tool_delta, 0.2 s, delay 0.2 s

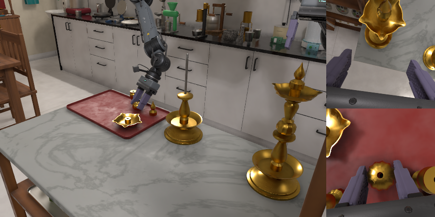R -107 496 1036, -48 81 -33, -58 0 82, 44. L 379 156 679, -24 91 -34, -81 1 59, 94. Base. Camera 524, 0 44 90, 100 -1 0

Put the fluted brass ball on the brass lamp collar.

R526483460504500495490 L500500500 B500500500
